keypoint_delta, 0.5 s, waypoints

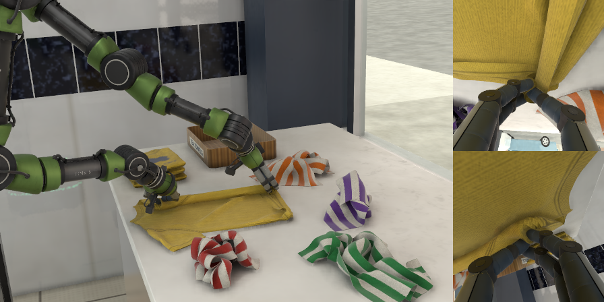R -213 605 1496, -10 65 76, -96 -26 10, 0, tips 0 -7 144, 12 5 147, -12 -4 144. L 97 612 1562, 49 87 9, -21 1 98, 0, tips 0 6 146, 12 -2 147, -12 -6 148. Base. Camera 644, -2 30 95, 100 5 0

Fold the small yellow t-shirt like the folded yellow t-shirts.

R501500500527507497470492502t500480502i500519499m500524502 L493502502505496525515494468t500521500i500480500m500481499
